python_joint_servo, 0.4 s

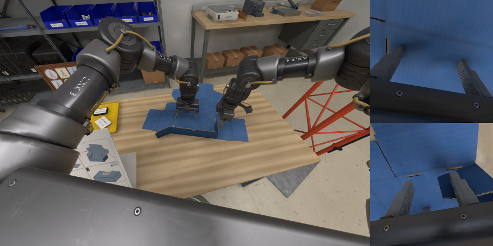R joints 105 14 -121 97 -54 10 81, 536 -94 57, 5 12 -99, -100 -5 -5, 60. L joints 101 2 -127 79 -55 17 -9, 570 77 15, 1 0 -100, 3 -100 0, 90. Torso joints 672. Base. Head 10 54. Camera 117 12 559, 59 10 -80, 17 -98 0
right.servo_j([1.834, 0.236, -2.108, 1.695, -0.941, 0.169, 1.411])
right.gripper.move(0.060)
left.servo_j([1.764, 0.032, -2.222, 1.383, -0.964, 0.301, -0.160])
left.gripper.move(0.090)
torso.move(0.672)
base.move(0.000, 0.000, 0.000)
head.move(0.175, 0.934)

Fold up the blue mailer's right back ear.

right.servo_j([1.855, 0.190, -2.228, 1.454, -0.925, 0.369, 0.795])
left.servo_j([1.730, 0.019, -2.238, 1.351, -0.950, 0.296, -0.173])
torso.move(0.670)
